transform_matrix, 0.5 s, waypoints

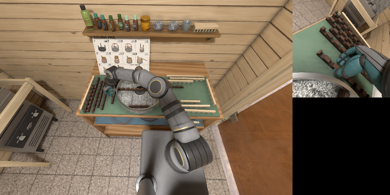R 443 419 44, 0 -26 -97, 1 97 -26, 19, tips 12 24 105, 20 56 106, 6 55 106. Base. Head 2 58. Camera 8 162 719, 52 2 -85, 3 -100 0
matrix: -1.000 0.011 -0.003 0.443 0.011 0.966 -0.259 0.419 0.000 -0.259 -0.966 0.044; gripper: 0.019; thumb: 0.012 0.024 0.105; index: 0.020 0.056 0.106; middle: 0.006 0.055 0.106
base: 0.000 0.000 0.000
head: 0.032 1.018

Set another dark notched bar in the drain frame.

matrix: -1.000 0.011 -0.002 0.444 0.011 0.966 -0.259 0.419 -0.001 -0.259 -0.966 0.035; middle: 0.006 0.054 0.106
